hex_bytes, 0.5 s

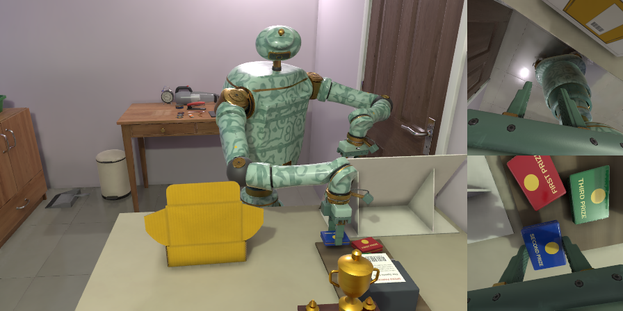R 297 653 977, 1 100 0, 5 0 -100, 55. L 435 600 1346, -10 99 11, -93 -6 -35, 44. Base. Camera 1490, -1 37 93, 100 2 0

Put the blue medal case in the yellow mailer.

5DC68748C8008008008A98008008008008008009A7800800800
